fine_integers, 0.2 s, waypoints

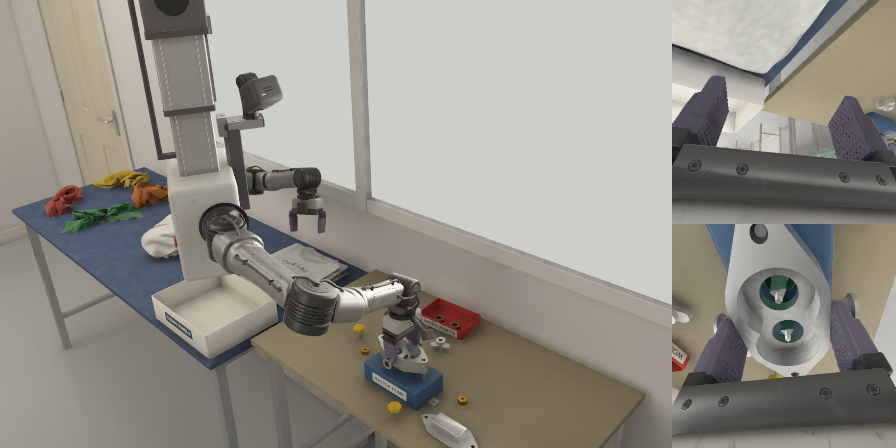R 440 -419 131, 0 0 -100, -87 -49 0, 77. L 325 222 190, -14 -32 -94, 79 -61 9, 94. Base. Camera -3 -1705 1173, 19 87 -45, 97 -25 -6
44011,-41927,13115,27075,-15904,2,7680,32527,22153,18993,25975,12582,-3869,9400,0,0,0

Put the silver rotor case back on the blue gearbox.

44142,-41973,13115,27083,-15910,29,6593,32602,22036,19030,25966,12575,-3863,9400,-4,1,0
